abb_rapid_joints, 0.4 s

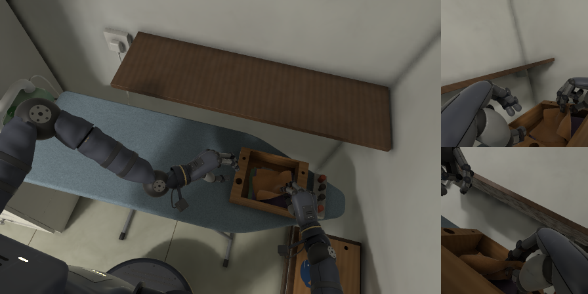R joints -46 72 21 100 13 24 61, 484 -440 955, 61 36 -71, 70 19 69, 0, tips 14 38 123, 24 51 125, 5 54 125, -10 40 59, -21 40 53. L joints 97 -4 -122 99 164 50 -30, 476 -258 1023, 23 -71 -67, -68 37 -63, 24, tips 15 -27 124, 23 -67 125, 7 -66 125, -10 -40 66, -21 -39 60. Torso joints 722. Base. Camera 120 -253 1833, 47 5 -88, 22 -97 7
T_ROB_R: MoveAbsJ [-45.5,71.7,21.4,100.0,12.7,24.2,61.4], vmax, fine, tool0;
T_ROB_R: g_MoveTo 0.0;
T_ROB_R: Set_thumb [14.4,38.3,123.4];
T_ROB_R: Set_index [23.7,51.2,124.6];
T_ROB_R: Set_middle [5.2,54.0,124.6];
T_ROB_R: Set_ring [-9.8,40.5,59.1];
T_ROB_R: Set_little [-21.4,39.7,53.5];
T_ROB_L: MoveAbsJ [96.5,-3.7,-122.1,99.2,163.9,50.1,-29.9], vmax, fine, tool0;
T_ROB_L: g_MoveTo 24.4;
T_ROB_L: Set_thumb [14.7,-27.1,124.1];
T_ROB_L: Set_index [23.4,-66.6,125.3];
T_ROB_L: Set_middle [6.5,-66.3,125.1];
T_ROB_L: Set_ring [-9.9,-40.5,66.4];
T_ROB_L: Set_little [-20.9,-38.8,59.7];
Set_torso [722.1];
Set_base [0.0,0.0,0.0];

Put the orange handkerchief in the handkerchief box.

T_ROB_R: g_MoveTo 23.3;
T_ROB_R: Set_thumb [15.1,27.9,124.3];
T_ROB_R: Set_index [23.6,66.6,125.7];
T_ROB_R: Set_middle [6.0,66.3,125.8];
T_ROB_R: Set_ring [-9.8,40.5,64.9];
T_ROB_R: Set_little [-21.2,38.9,59.7];
T_ROB_L: g_MoveTo 24.1;
T_ROB_L: Set_thumb [14.9,-26.8,124.4];
T_ROB_L: Set_middle [6.6,-66.1,125.0];
T_ROB_L: Set_ring [-9.9,-40.6,66.4];
T_ROB_L: Set_little [-20.6,-38.7,59.7];
